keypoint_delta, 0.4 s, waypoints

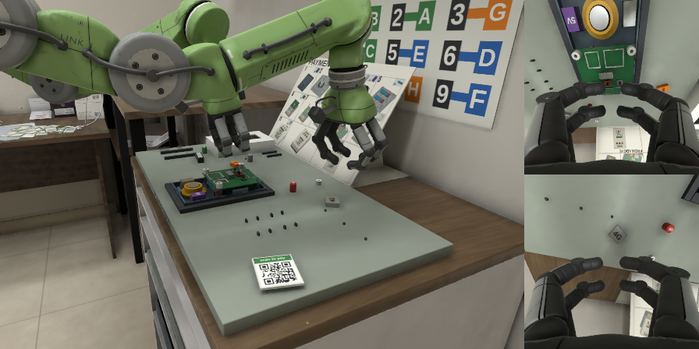R 166 221 627, 15 98 13, -66 1 75, 21, tips 18 -18 131, 18 18 131, -18 18 131, -18 -18 130. L -58 226 700, 19 98 7, -34 0 94, 18, tips 19 18 131, 18 -16 130, -18 -15 130, -18 15 130. Base. Camera 1184, 0 36 93, 100 -1 0

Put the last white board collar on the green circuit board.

R478546602503500498497500505t500500500i500500500m500500501r500500500 L507493623475500519512500509t500505500i500492500m500492501r500508501 B500500500
